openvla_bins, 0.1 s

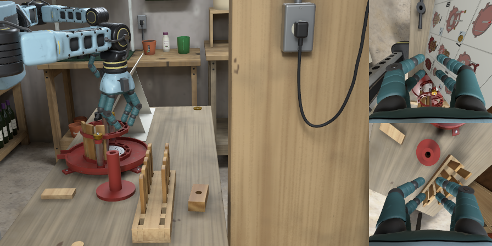R -168 -6 1129, 4 94 35, 82 -23 52, 20, tips 18 -18 131, 19 18 131, -19 18 131, -19 -18 131. L -325 -197 1700, 3 94 33, 99 -8 15, 21, tips 18 19 131, 19 -18 131, -19 -19 131, -19 19 131. Base. Camera 596, -3 -94 -33

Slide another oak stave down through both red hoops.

135 137 114 128 144 134 45 128 128 128 128 128 128 128 128 128 128 128 128 128 128 128 128 128 128 50 128 128 128 128 128 128 128 128 128 128 128 128 128 128 128
